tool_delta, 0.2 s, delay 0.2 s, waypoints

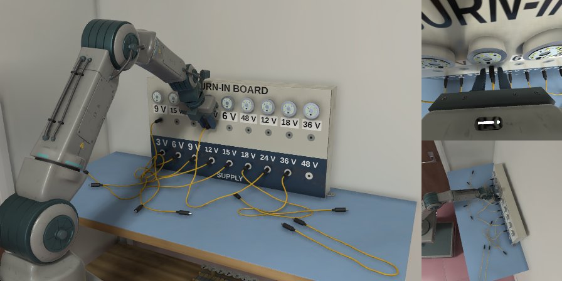R -15 350 1332, 30 76 57, 88 0 -47, 26. Base. Camera 545, -1 29 96, 100 2 0

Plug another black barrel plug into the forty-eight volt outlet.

R476515453 B500500500
